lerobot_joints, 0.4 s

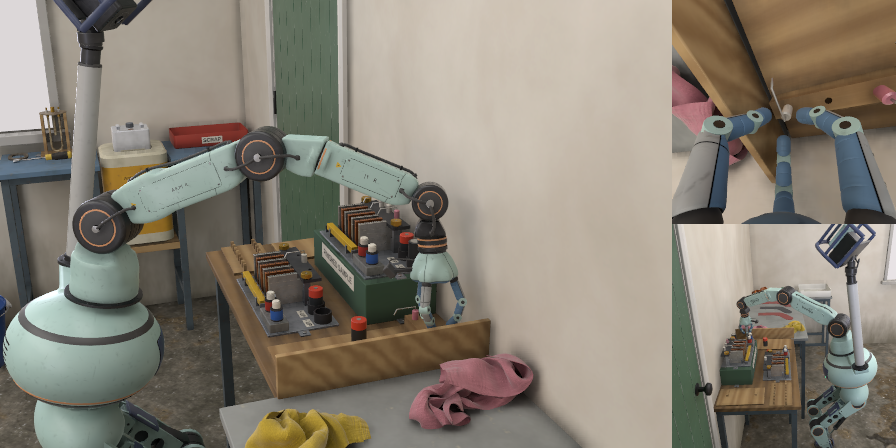R joints 28 51 51 -6 64 -65, 569 -357 70, 0 -20 -98, 76 63 -13, 34, tips 0 -25 147, 21 13 147, -22 12 146. Torso joints 214. Base. Camera -87 -1645 782, 31 89 -33, 94 -33 -1
{"j1.pos": 27.8, "j2.pos": 51.1, "j3.pos": 51.1, "j4.pos": -6.1, "j5.pos": 63.8, "j6.pos": -64.9, "grip.pos": 24, "thumb_x.pos": 0.0, "thumb_y.pos": -24.8, "thumb_z.pos": 146.6, "index_x.pos": 21.3, "index_y.pos": 12.5, "index_z.pos": 146.9, "middle_x.pos": -22.1, "middle_y.pos": 12.3, "middle_z.pos": 146.4, "t1.pos": 214.0, "forward.pos": 0.0, "left.pos": 0.0, "turn_left.pos": 0.0}

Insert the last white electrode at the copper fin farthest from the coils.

{"j1.pos": 27.8, "j2.pos": 51.7, "j3.pos": 53.4, "j4.pos": -5.5, "j5.pos": 60.4, "j6.pos": -66.8, "grip.pos": 12, "thumb_x.pos": 0.0, "thumb_y.pos": -16.0, "thumb_z.pos": 146.6, "index_x.pos": 12.7, "index_y.pos": 7.4, "index_z.pos": 147.0, "middle_x.pos": -15.3, "middle_y.pos": 8.9, "middle_z.pos": 146.4, "t1.pos": 214.0, "forward.pos": 0.0, "left.pos": 0.0, "turn_left.pos": 0.0}
